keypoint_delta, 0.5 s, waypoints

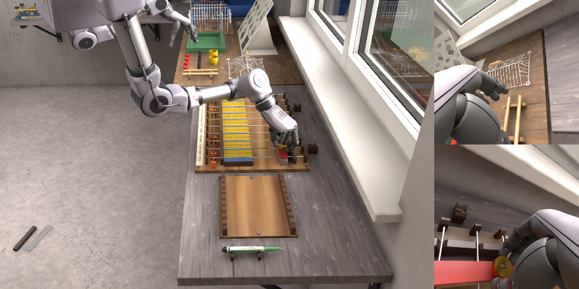R 196 696 1090, -1 100 -1, 85 1 -53, 26, tips 15 26 124, 22 67 125, 5 66 125, -12 43 56, -28 40 51. L -151 553 1687, 0 100 0, -86 0 -51, 96, tips 15 12 123, 26 -105 124, 5 -106 125, -16 -106 122, -40 -102 103. Base. Camera 743, -1 53 85, 100 1 0

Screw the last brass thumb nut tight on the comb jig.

R499498500500500450508500551t500499500i500500500m500501500r500499503l500499503 L500500500t500500500i500500500m500500500 B500500500
